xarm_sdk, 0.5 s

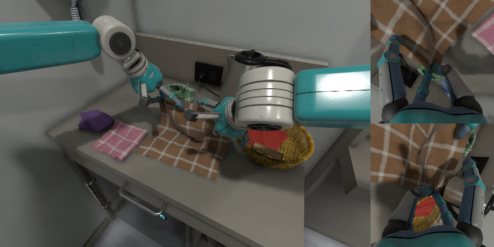R 502 1 239, 62 20 -76, 71 -56 43, 0, tips 0 -6 123, 75 0 122, 0 8 123, -75 0 122. L 577 182 239, 40 -26 -88, -81 36 -47, 0, tips 0 3 124, 76 0 121, 0 -4 127, -75 0 122. Base. Head 13 41. Camera 158 18 531, 73 16 -66, 22 -98 0
right.set_servo_cartesian([502.2, 1.5, 238.8, 150.2, -29.5, 67.4])
right.set_gripper_position(0)
right.move_thumb(0.0, -5.6, 122.8)
right.move_index(75.5, 0.0, 121.9)
right.move_middle(0.0, 7.9, 123.5)
right.move_ring(-75.1, 0.0, 121.8)
left.set_servo_cartesian([576.6, 182.4, 238.9, -152.0, -3.9, -115.9])
left.set_gripper_position(0)
left.move_thumb(0.0, 3.4, 123.7)
left.move_index(75.7, 0.0, 121.4)
left.move_middle(0.0, -4.4, 127.2)
left.move_ring(-75.5, 0.0, 121.8)
base.move(0.0, 0.0, 0.0)
head.move(12.5, 41.3)

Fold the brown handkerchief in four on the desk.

right.set_servo_cartesian([501.6, 2.7, 230.5, 150.0, -27.5, 80.3])
right.move_thumb(0.0, 2.7, 118.2)
right.move_index(75.4, 0.0, 122.0)
right.move_middle(0.0, -5.2, 115.9)
right.move_ring(-76.0, 0.0, 121.5)
left.set_servo_cartesian([548.3, 191.8, 227.1, -152.3, -3.3, -110.1])
left.move_thumb(0.0, -15.4, 110.4)
left.move_index(75.4, 0.0, 121.6)
left.move_middle(0.0, 28.6, 104.7)
left.move_ring(-75.8, 0.0, 122.2)
base.move(-0.1, 0.0, 0.0)
head.move(12.6, 41.4)
